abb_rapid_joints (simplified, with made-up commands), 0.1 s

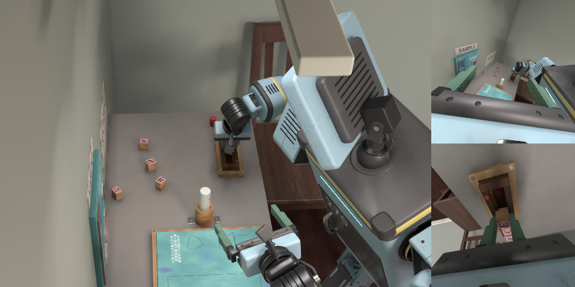R joints -51 44 56 133 47 -92 -65, 121 -585 69, -14 -33 -93, 93 -37 -1, 27. L joints 92 29 -26 104 -63 73 -17, 444 65 528, -8 -98 -18, -99 7 8, 110. Torso joints 440. Base. Camera 937 822 1550, -35 -65 -67, -90 44 4
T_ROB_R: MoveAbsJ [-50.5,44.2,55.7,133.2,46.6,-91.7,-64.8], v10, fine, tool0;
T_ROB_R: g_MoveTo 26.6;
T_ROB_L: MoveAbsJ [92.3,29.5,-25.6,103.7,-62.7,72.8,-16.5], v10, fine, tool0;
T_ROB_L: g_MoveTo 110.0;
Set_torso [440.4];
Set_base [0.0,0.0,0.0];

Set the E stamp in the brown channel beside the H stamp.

T_ROB_R: MoveAbsJ [-50.2,44.7,54.9,132.6,46.3,-91.3,-64.6], v40, fine, tool0;
T_ROB_R: g_MoveTo 17.5;
Set_base [0.1,-0.1,0.0];
